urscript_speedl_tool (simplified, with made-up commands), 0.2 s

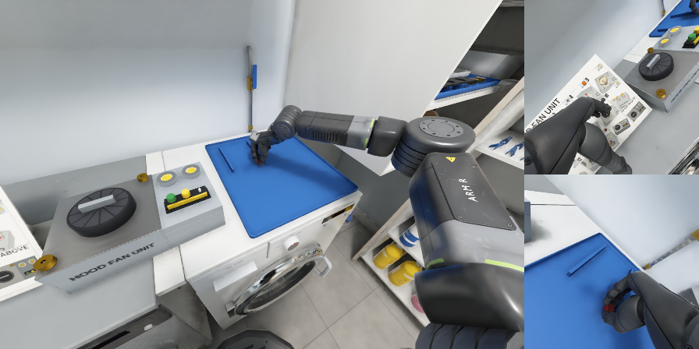R 9 410 535, -1 100 0, -58 0 81, 10, tips 15 32 125, 24 54 125, 6 61 126, -10 41 60, -22 40 55. L -488 241 25, 0 100 0, 25 0 -97, 96, tips 15 12 123, 21 -106 124, 4 -106 125, -13 -107 122, -28 -104 102. Base. Head -20 35. Camera 445, 3 67 74, 100 -5 0

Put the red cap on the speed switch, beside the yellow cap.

right: speedl(in_tool([0.110, -0.040, -0.058, 0.00, 0.00, 0.00]), a=5)
right: rq_move(255)
right: set_thumb([0.000, 0.000, 0.000])
right: set_index([0.000, 0.000, 0.000])
right: set_middle([0.000, 0.000, 0.000])
right: set_ring([0.000, 0.000, 0.000])
right: set_little([0.000, 0.000, 0.000])
left: speedl(in_tool([0.000, 0.000, 0.000, 0.00, 0.00, 0.00]), a=5)
left: rq_move(0)
left: set_thumb([0.000, 0.000, 0.000])
left: set_index([0.000, 0.000, 0.000])
left: set_middle([0.000, 0.000, 0.000])
left: set_ring([0.000, 0.000, 0.000])
left: set_little([0.000, 0.000, 0.000])
set_base([0.000, 0.000, 0.00])
set_head([0.00, 0.00])
